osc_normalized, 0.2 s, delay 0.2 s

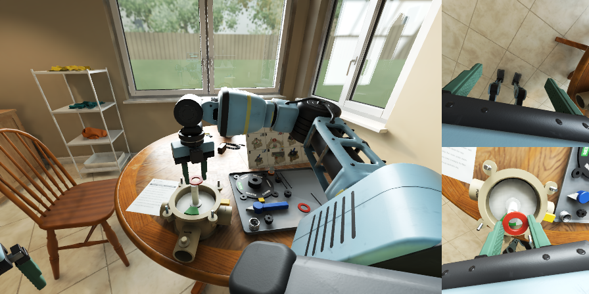R 487 -382 950, 0 0 -100, -55 -84 0, 42. L 538 31 928, 0 0 -100, 0 -100 0, 110. Base. Head -56 27. Camera 188 -76 1269, 50 -74 -45, -83 -56 0

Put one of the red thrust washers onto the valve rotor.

[0.001, -0.004, 0.000, 0.000, 0.003, 0.013, 0.42, 0.000, 0.000, 0.000, 0.000, 0.000, 0.000, -1.00, 0.000, 0.000, 0.000, 0.000, 0.000]
